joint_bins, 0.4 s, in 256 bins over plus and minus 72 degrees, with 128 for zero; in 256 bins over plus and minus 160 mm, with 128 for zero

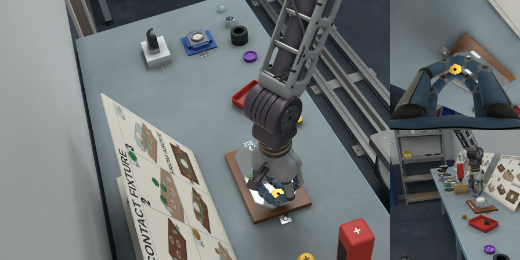R joints -26 69 77 0 34 78, 733 289 52, 0 0 -100, 62 -78 0, 0, tips 19 -5 146, 18 6 146, -18 6 147, -18 -6 146. Torso joints 595. Base. Camera 940 869 924, -8 -68 -72, -95 28 -16

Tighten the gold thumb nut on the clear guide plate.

128 128 128 129 128 218 0 128 128 128 128 128 128 128 128 128 128 128 128 128 128 128 128
